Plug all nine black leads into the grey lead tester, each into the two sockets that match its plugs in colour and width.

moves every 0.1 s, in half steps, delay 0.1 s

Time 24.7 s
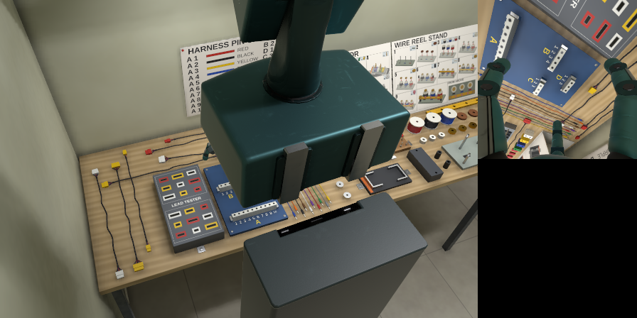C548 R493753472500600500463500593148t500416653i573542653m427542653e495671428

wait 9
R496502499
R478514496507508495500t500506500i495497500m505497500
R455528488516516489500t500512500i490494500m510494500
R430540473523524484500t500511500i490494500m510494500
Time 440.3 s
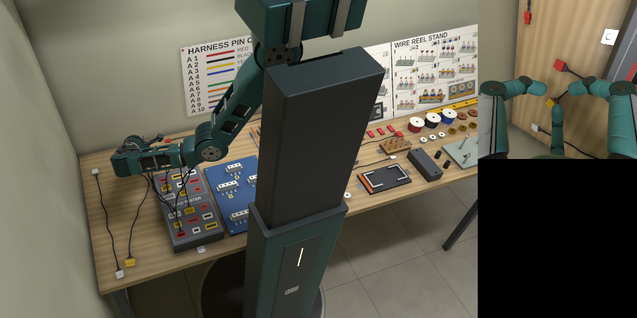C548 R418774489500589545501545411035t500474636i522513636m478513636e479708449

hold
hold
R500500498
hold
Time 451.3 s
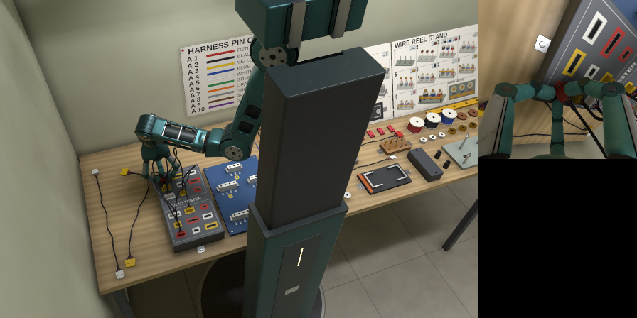C548 R436775472514596477528474408019t500488637i518510640m483510641e497714455

Ri480489486m519489486
Ri479488485m520489485
Ri478488484m521488484
Ri477487483m522488483
Ri477486481m522487482
Ri476486480m523487481
Ri475485479m524486479
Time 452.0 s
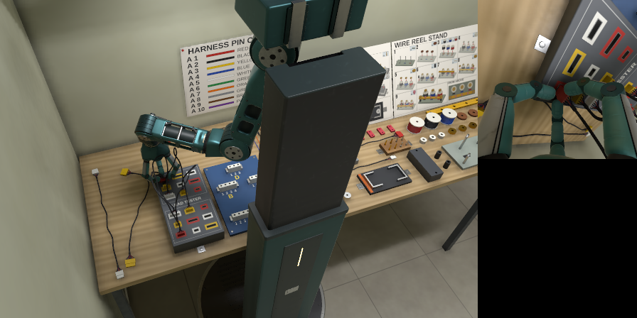C548 R436775472514596477528474408019t500488637i517510640m483510640e497714455

Ri474485478m525486478
Ri473485476m526485477
R500502502i472484475m526485476
R500500502496500499500i472484474m527484475
R500498502491500496500i471484473m528484473
R500496502489500496500m528484472
R500496500486500497500i471484472m528484471
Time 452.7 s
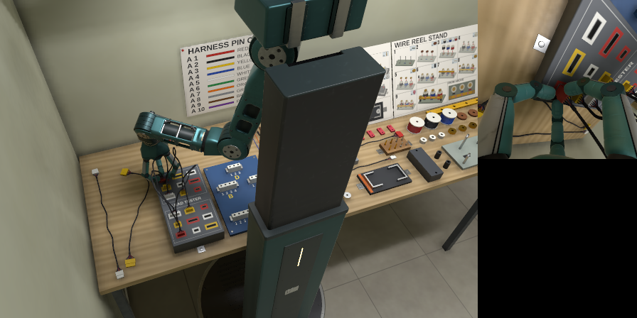C548 R436775472516595472527469409019t500488637i517510640m483510640e496714455

R500496500488500498500i471484471
R500498500490500498500
hold
hold
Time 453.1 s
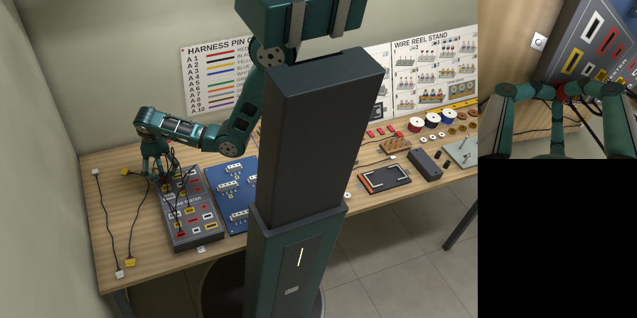C548 R436774472517592465527461412019t500488637i518510640m483510640e494714457

R500502502506500501500
R500502502509500504500
R500506500
R500508500504500503500
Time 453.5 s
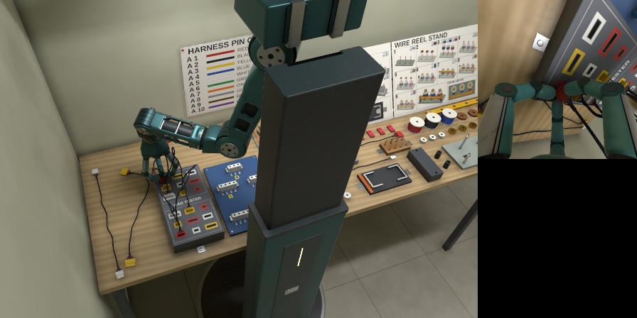C548 R436775472516594468528465410019t500488637i518510640m483510640e495714457

R500506502508498503500
R497506506511498504500
R497506508513498504500
R497504508513498504500
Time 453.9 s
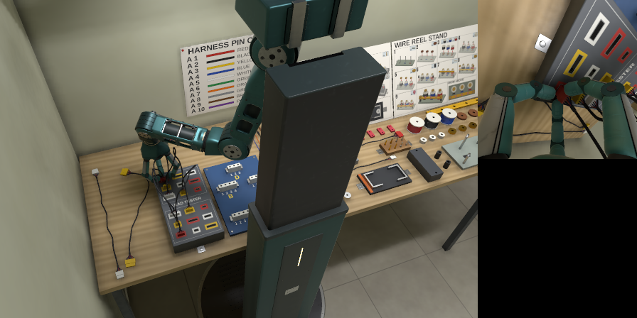C548 R435775472514596474529471409019t500488637i518510640m483510640e496714456

R497504508511498504500
R497504508509498504500
hold
hold
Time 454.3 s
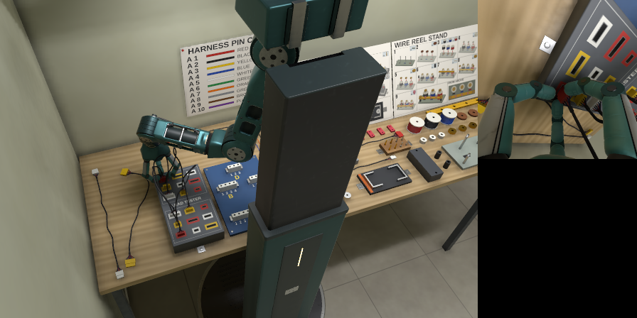C548 R435775473512597481532478408019t500488637i518510640m483510640e498715454

hold
R500508502498500498500
R500510502494500497500
R500512502
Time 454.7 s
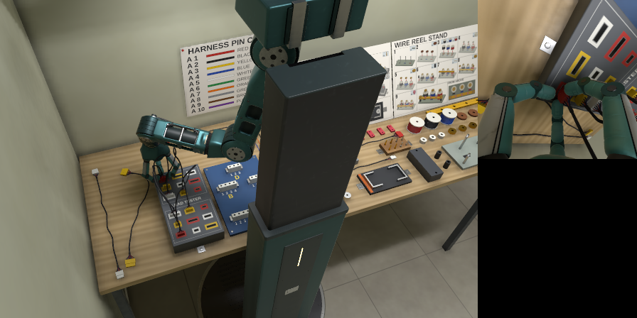C548 R435775473513597480532477408019t500488637i518510640m483510640e498715454

R500514502
R500516500
R500518500
R500520500
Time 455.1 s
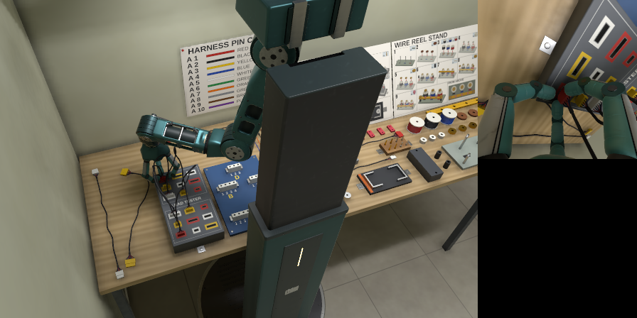C548 R435776473513597479532476408019t500488637i518510639m483510639e497715455

R500520500
R500520500
hold
R500516498
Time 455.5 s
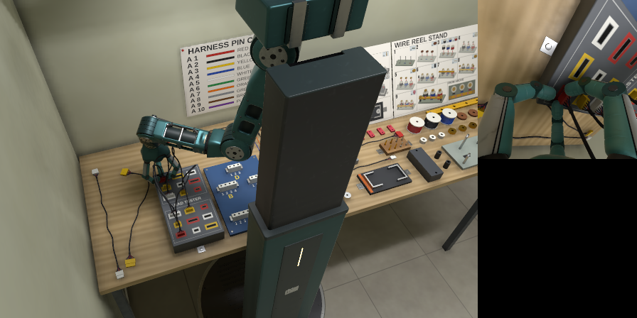C548 R435777473513597479532476408019t500488636i518511639m483510638e497715455

hold
hold
R500514498502500498500t500489501i477487475m522487476
R500514498504500501500t500481502i482489478m517490479
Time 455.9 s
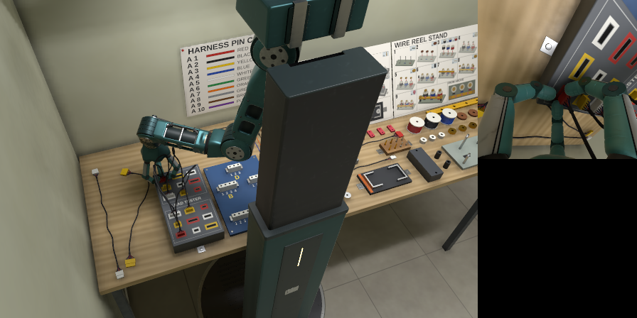C548 R435777473512597479532476408019t500488635i518511639m483510638e497715455

R500512498508500501500t500479503i483490479m515491480
R500508500510500502500t500480505i484491481m514492483
R500506500509500504500t500483506i485491483m513492485
R500506500509500504500t500487506m512493487
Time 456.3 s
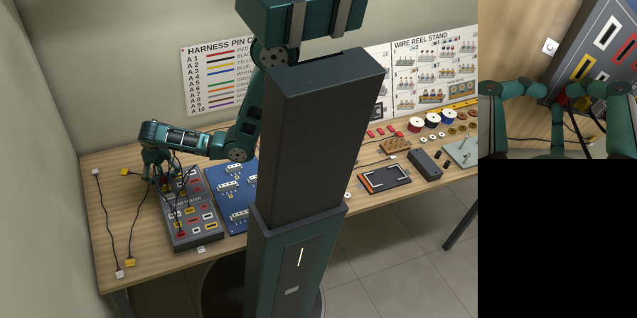C548 R435778473511598485533482407031t500471634i519511634m482510632e499715454

R500502500t500502502i485492487m512493490
Rt500509500i486492489m511494492
Rt500509499m510494494
Ri487492491m510494495
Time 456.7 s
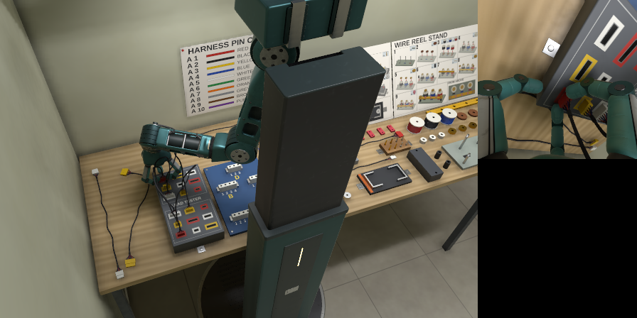C548 R435779473509599488533486407032t500470638i519511632m482510631e500715453

Rt500502499i487493492m509495496
Ri488493492m508495497
Ri489493493m507496498
Rt500502499i489494494m506496499
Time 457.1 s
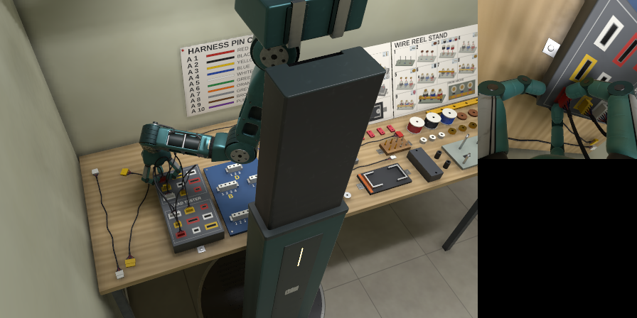C548 R435779473509599488533486407031t500472637i519511633m482510632e500715453

Ri490494495m505497500
Ri491495495m504498500
Ri492495496m503498500
Ri493496497m503499500
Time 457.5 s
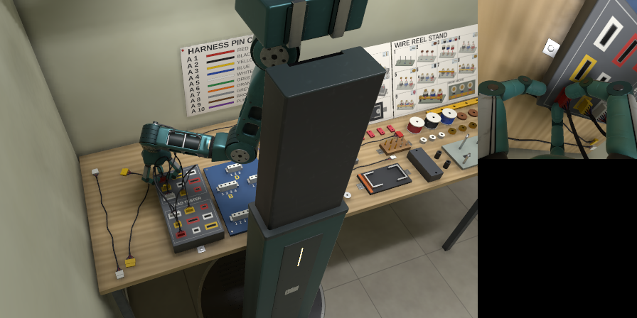C548 R435778473509599488533486407030t500473636i519511633m482511634e500715453

Ri494496498m502499501
Ri495497499m501500501
Ri496498499m500500501
Ri497498499m499501501
Ri498499499m498501501
Ri499499500m497502501
Ri500500501
Ri501501501m496502502
Ri502501501m495503503
Rt500500501i503501501m495503503
Ri503502501m494503503
hold
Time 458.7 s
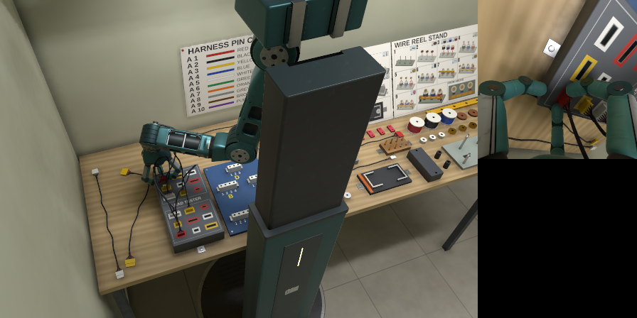C548 R435778474509599488533486407033t500474637i521512636m479512635e500715453

Ri502501501m494503504
R500500498i502501501
R500476498491500496500
R500454502481500492500t500500499m495503503
R496456509485500493500t500500499m500500499
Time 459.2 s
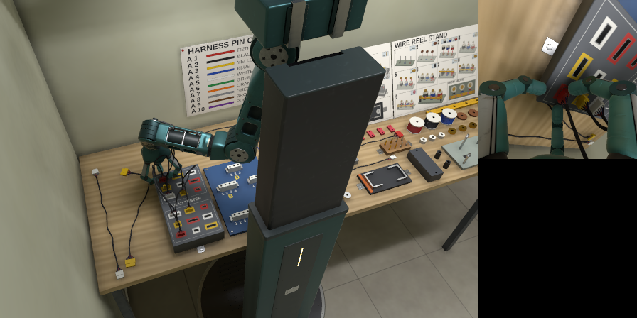C548 R435775473511598483532481407039t500473637i523513637m474515638e500715453

R495472517m503498498
R491480529
R485480540
R484480544
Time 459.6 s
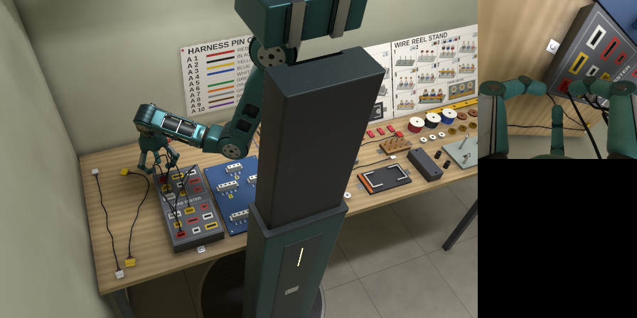C548 R433768478513597479532476408038t500473636i523513637m476514637e496714456

R484480544
R484480544
R486482542
R491488527
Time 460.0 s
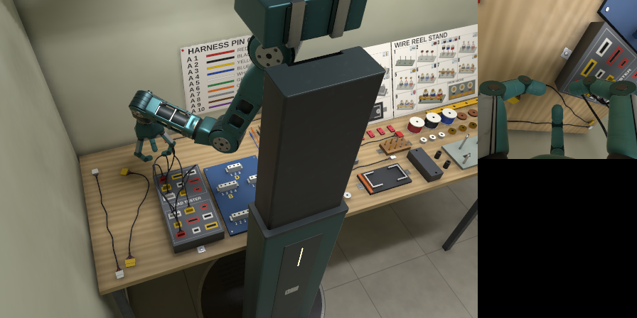C548 R430764488513597479532475408037t500473636i523513637m476514637e490712460

hold
hold
hold
hold
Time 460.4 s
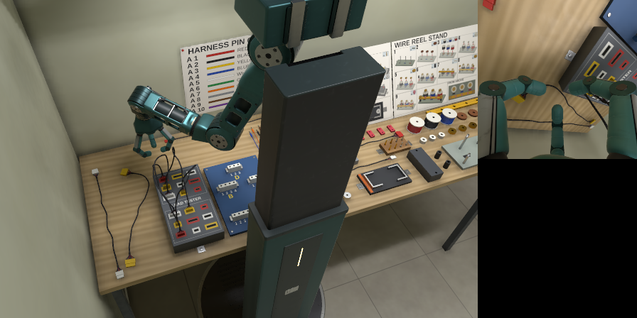C548 R429763490513597479532476408037t500473636i523513637m476514637e488711462

R509494520502502502500t500497500i503501500m498501500
R519490542505502505500t500492503i507504504m493504504
R527488562511500508500t500490509i512507511m489507511
R535492576513500508500t500486515i514508515m489507513
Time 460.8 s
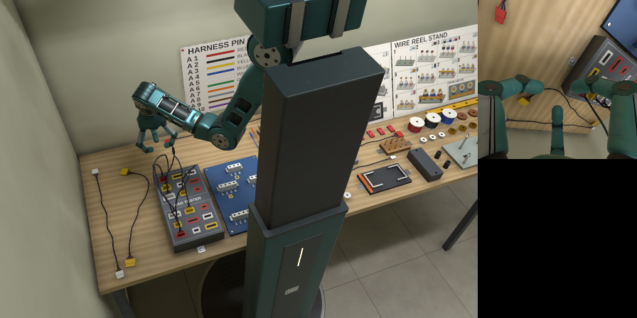C548 R432762496510598481532479408048t500468638i528516640m472516639e490712463

R541514575511500508500t500484511i515509510m486508510
R539536564509500508500t500483506i514508505m485509506
R529540542507500505500t500484501i515508501m484510502
R516530521t500481500i515509500m484509500
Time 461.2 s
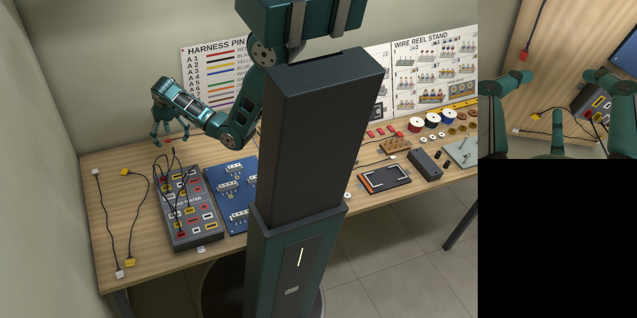C548 R440766511504599488533488406090t500447653i547527653m454527653e496713464

R509518506t500481500i515509500m484509500
hold
R500500500
Rt500498500
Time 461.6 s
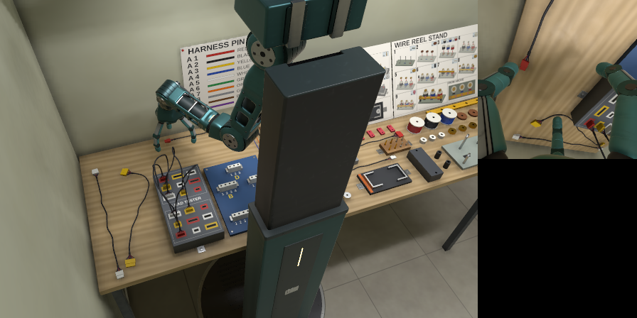C548 R441769513504599490533489406130t500427653i563536653m436537653e498714464

hold
R500504502
R507530505502498500500
R513556508
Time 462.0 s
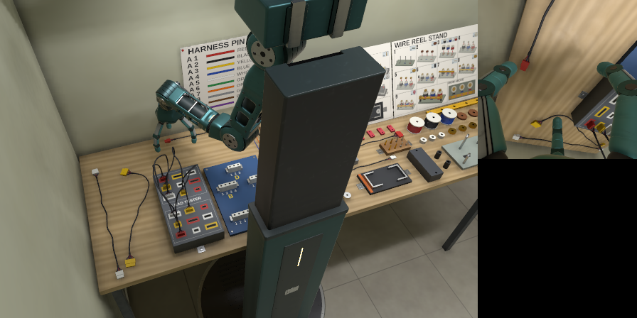C548 R441770513504599490533489406132t500425653i564537653m436537653e498714464

R513558506
R509546504
R506530501
R502516500
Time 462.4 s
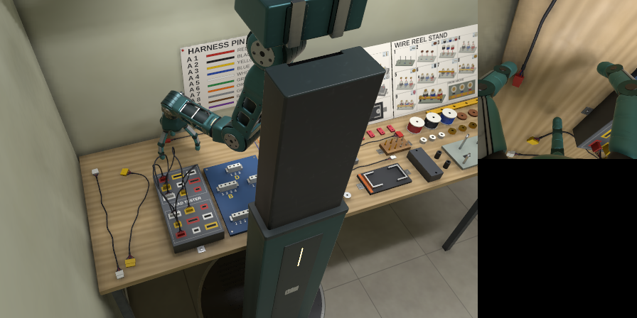C548 R444781514504599490534489406132t500425653i564537653m436537653e499714464

R500506500
R500504500
hold
hold
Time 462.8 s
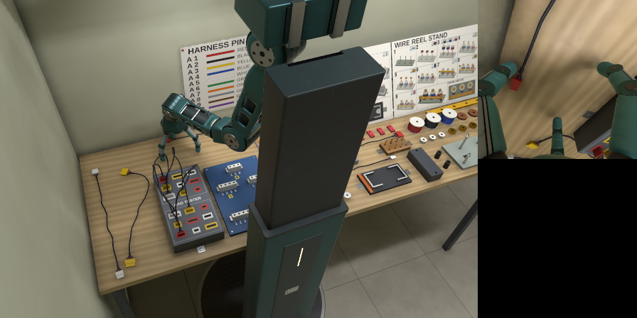C548 R444783514504599491534490406132t500425653i564537653m436537653e499714464

hold
R504500487
R509500473
R512500466
R512500466
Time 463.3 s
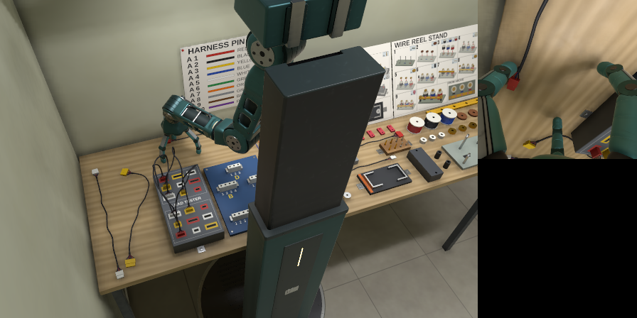C548 R445783512504599491534490406132t500425653i564537653m436537653e501715462

R512500468
R511500472
R507498485
R501494496
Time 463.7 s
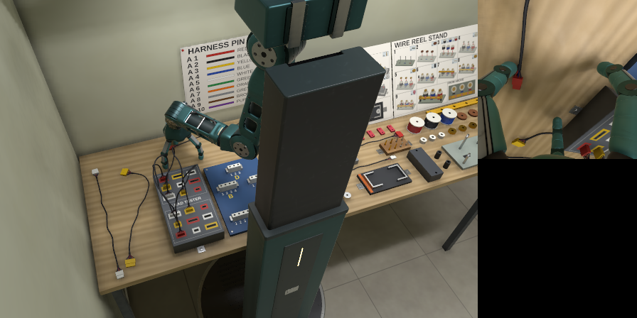C548 R447783505504600491534490406132t500425653i564537653m436537653e506716457

R498484500
R500476498
R503482496
hold
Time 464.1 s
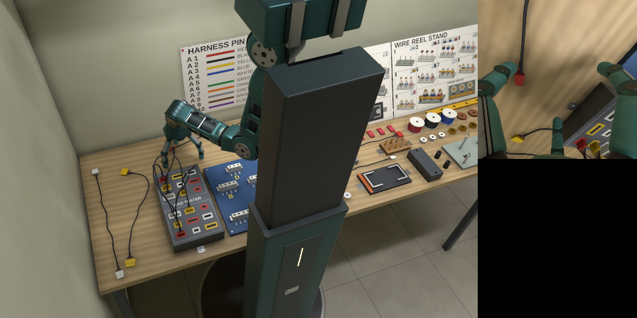C548 R448780504504599491534490406132t500425653i564537653m436537653e507716457

hold
hold
R499492506493514515500t500504500i499499500m501499500
R498482510486530530500t500510500i494496500m506496500
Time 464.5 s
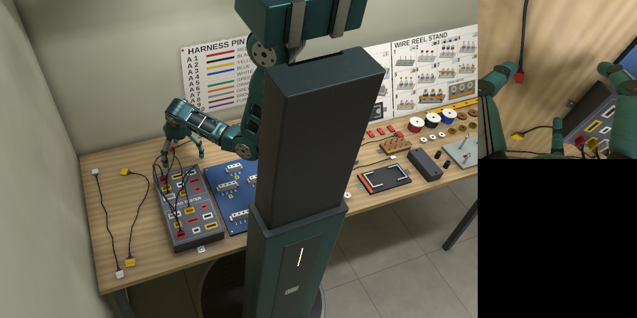C548 R448779504502599490533490406132t500425653i564537653m436537653e507716457

R497482516484536534500t500512500i491495500m509495500
R492486521484534532500t500509500i491495500m509495500
R489490528484530530500t500505500i491495500m509495500
R484492532485528528500t500503500i491495500m509495500
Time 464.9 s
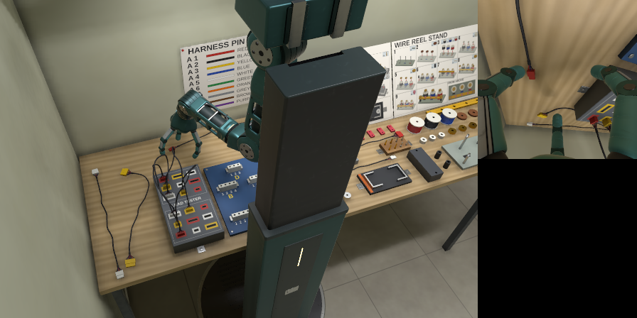C548 R446775507474595481511484402109t500438653i554531653m445532653e511717456

R482494533487526524500t500504500i491495500m509495500
R482498533490522521500t500507500i490494500m510494500
R484498532496514511500t500508500i490494499m510494499
R485498528t500508500i490494494m510494495
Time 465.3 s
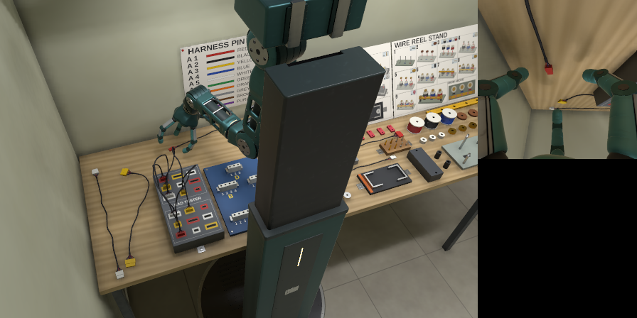C548 R441774514455587479497475403087t500444653i543525653m457525653e510716459

R491500515500500500500t500507500i490494488m511494489
R497500506t500510496i489494486m511494486
Rt500512491i490495490m509495489
Rt500511488i491495495m509495494
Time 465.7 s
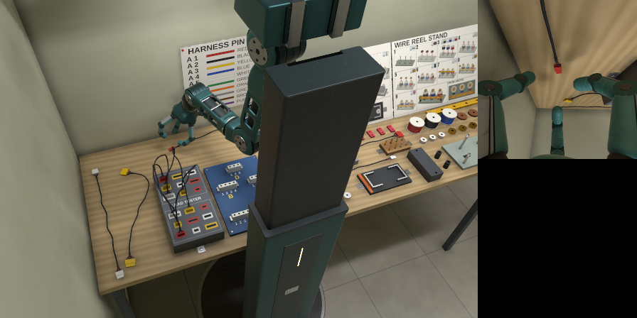C548 R440774517455587479497475403057t500456650i528516639m471516640e508716462

Rt500512488i492495498m508495498
Rt500510492i495497499m505497499
Rt500508497i496498500m504498500
Rt500505499
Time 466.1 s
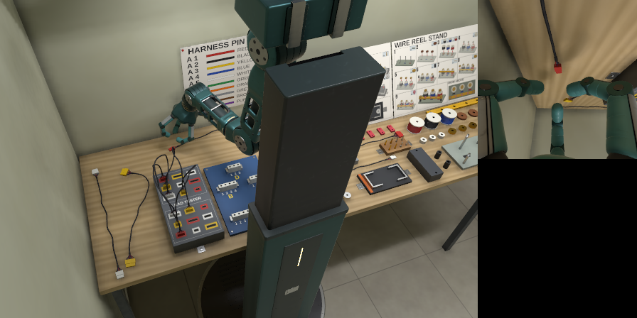C548 R440774517455587480497475403034t500471637i520512636m480512636e508716462

Rt500505500
Rt500504500
Rt500503499i498499499m502499499
Rt500504498i495497497m505497497
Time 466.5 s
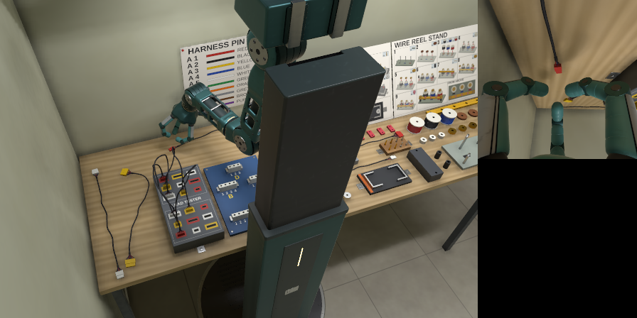C548 R440774517455587480497475403027t500477636i518511637m481511636e508716462

Rt500501500i501500500m500500501
Ri502501501m498501501
hold
R500504500
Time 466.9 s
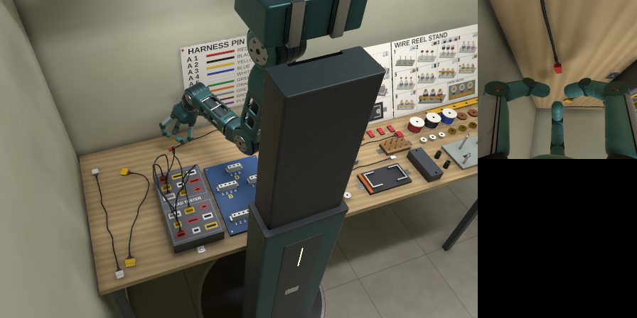C548 R440774517455587480497475403025t500479636i518510636m482510636e508716462

R495528495500494500500
R490554490500488500500
R488556490500488500500
R489546494500492500500
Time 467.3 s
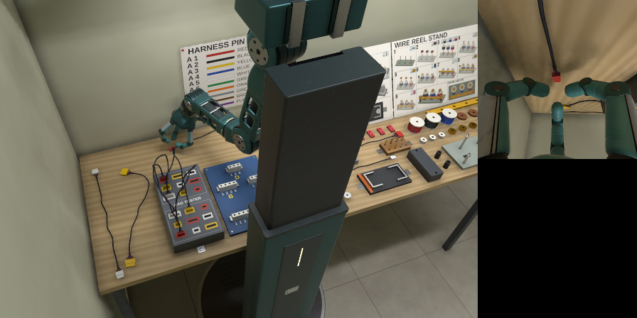C548 R438781516456587477502475403026t500479636i518511636m481511636e507716462

R492530497
R498516498
R500508500
hold
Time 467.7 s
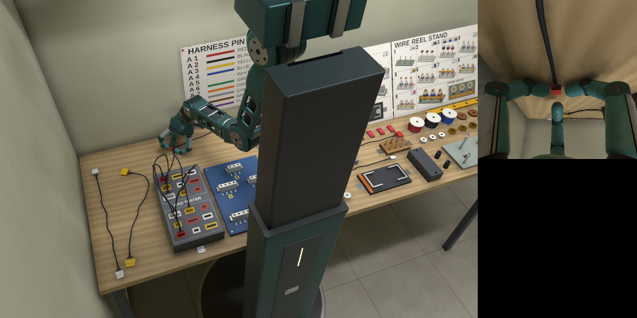C548 R437787515456587476505475403026t500479636i518511636m481511636e505715464

R500504500
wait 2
Rt500505500i496498500m504497500
Rt500510500i491495500m509495500
Rt500502499i497498498m504498498
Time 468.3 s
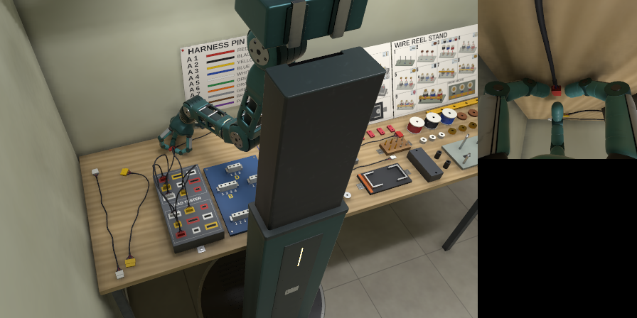C548 R437787515457587476504475403024t500480636i518510636m482510637e505715464

R500502500t500504497i493496495m507496495
Rt500507494i490494491m508495492
Ri491495494m507496495
Rt500508495i490494493m505497497
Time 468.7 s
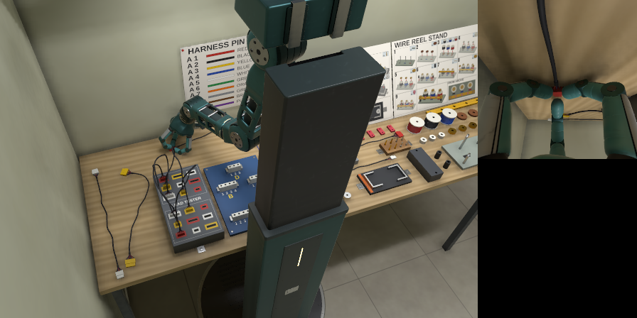C548 R437788515457587476504475403012t500484636i514508635m491505632e505715464

Rm502499500
hold
hold
R500496500
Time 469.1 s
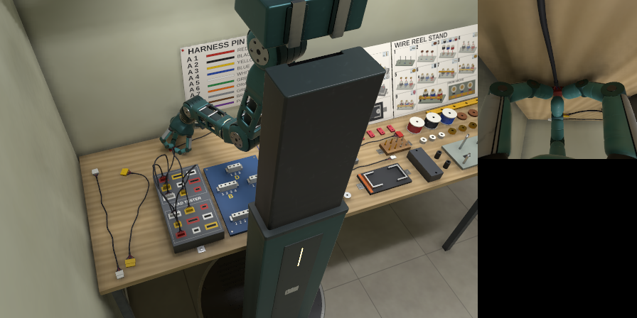C548 R437787515457587476504475403009t500484636i514508636m495503630e505715464

R500488500
R500476500t500506496i491495494m498501501
R498464498t500504498i494496497m495503503
R486448487498496502500t500503499i495497498m495503504
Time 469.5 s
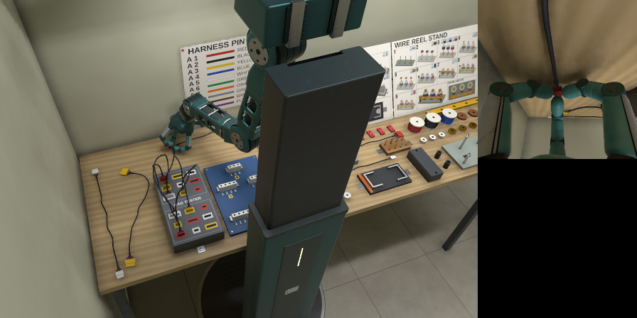C548 R437784515457587476504475403009t500484636i515508636m495503630e505715464

R470436474497492504500
R454436461498484502500t500504498i495497497m499501501
R442440449498478498500t500505497i494496495m501499499
R442440441501484496500i493495495m502499498
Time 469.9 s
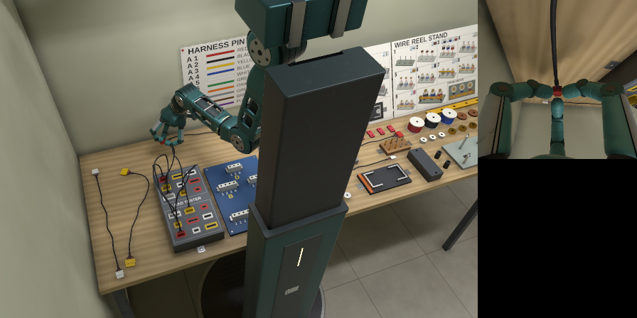C548 R430771508458586471513474404012t500484636i514508637m491505634e505715463

R453438434503494496500i494496495m501499499
R469428437497506504500i493495495m501499499
R480418443492514513500t500506496i491495494m502499499
R483426448486518522500t500507495i490494493m503498498
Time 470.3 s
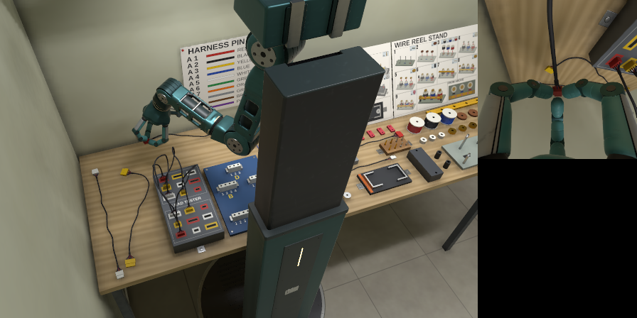C548 R420756495458586471514474404011t500484636i514508636m492504632e501715461

R480450456480518529500t500508495i489494492m503498498
R476514477482516523500
R476574500487514514500t500507496i491494493m499500500
R481602515495510505500t500507495i490494492m500500499
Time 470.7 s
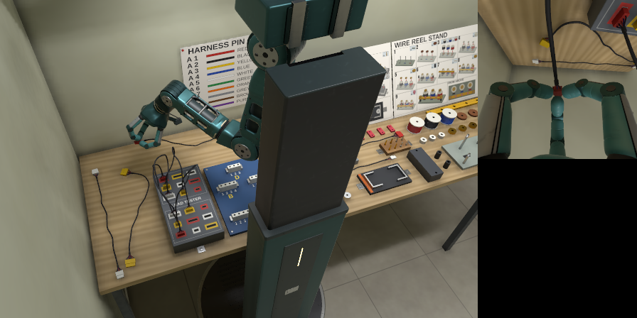C548 R415752488440574468507465406009t500484636i514508636m495503630e506716457

R485606524502508498500t500508495i489493492
R487604526511500486500
R487598524517492475500
R487576518517488473500
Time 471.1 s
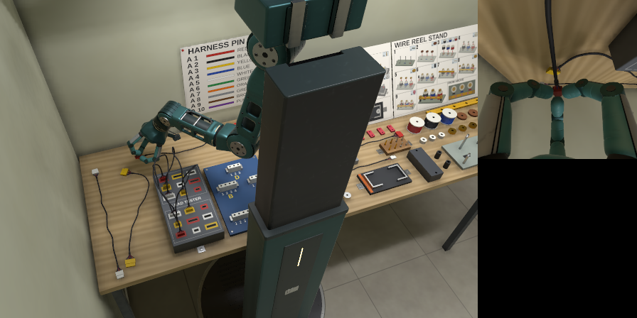C548 R412774492444578472503468405009t500484636i514508636m495503630e503716458

R488554510514490478500
R493536505508494487500
R500526500
R502516498t500506496i491494493m499501502
